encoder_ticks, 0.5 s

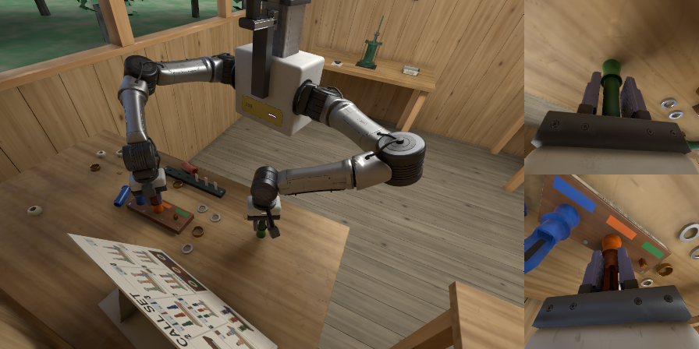R joints 101 10 -116 74 -73 71 1, 596 -27 81, -1 -1 -100, -84 55 0, 20. L joints 107 57 -124 121 -92 69 -76, 434 287 59, 0 0 -100, 68 -73 -1, 31. Torso joints 451. Base. Camera 827 548 692, -61 -43 -67, -62 78 6
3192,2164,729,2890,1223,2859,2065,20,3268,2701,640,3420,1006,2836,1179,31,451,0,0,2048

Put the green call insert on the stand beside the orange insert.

3192,2164,729,2890,1223,2859,2065,30,3268,2701,640,3420,1006,2836,1180,14,451,0,0,2048
